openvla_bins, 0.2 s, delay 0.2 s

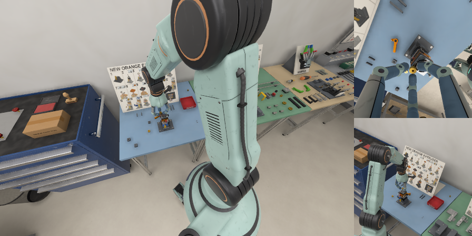R -96 -35 685, 0 57 82, 37 76 -53, 21, tips 0 -18 146, 16 9 146, -17 9 147. Base. Camera 678, 0 -58 -82

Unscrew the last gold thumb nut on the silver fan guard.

128 128 128 128 175 198 39 128 128 128 128 128 128 128 128 128 128 128 128
